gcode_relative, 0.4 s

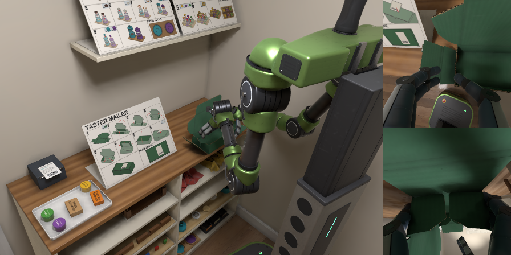R 599 -104 884, -17 68 -72, -97 -24 0, 126, tips 0 -72 145, 12 68 145, -12 76 145. L 503 110 988, 40 28 -87, 26 -95 -18, 26, tips 0 22 145, 12 -21 147, -12 -21 147. Base. Camera -476 842 1845, 69 -46 -56, -51 -86 6

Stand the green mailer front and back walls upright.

T1 G91 G1 X0.0 Y0.0 Z0.0 A0.0 B0.0 C0.0 S112.4
T2 G91 G1 X-45.0 Y61.9 Z-19.5 A13.3 B1.4 C-0.7 S26.4
